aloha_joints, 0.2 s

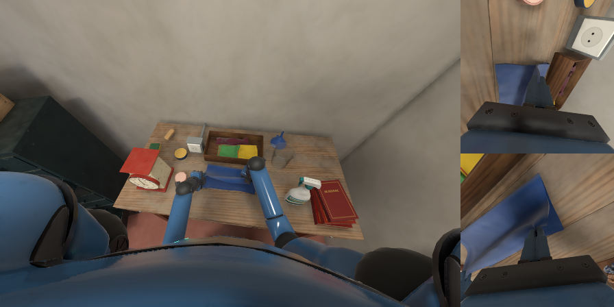R joints -23 6 96 1 -95 -133, 464 -51 85, 11 6 -99, -40 -91 -10, 4. L joints 4 -18 108 12 -48 -99, 469 210 79, 68 -10 -73, 73 4 68, 3. Torso joints 832. Base. Camera 101 8 885, 55 7 -83, 12 -99 0
[0.070, -0.322, 1.887, 0.204, -0.832, -1.721, 0.03, -0.399, 0.098, 1.679, 0.012, -1.657, -2.322, 0.05, 0.832, 0.000, 0.000, 0.000]

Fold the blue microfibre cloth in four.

[0.072, -0.354, 1.846, 0.225, -0.735, -1.752, 0.04, -0.409, 0.086, 1.642, 0.014, -1.644, -2.330, 0.05, 0.832, 0.000, 0.000, 0.000]
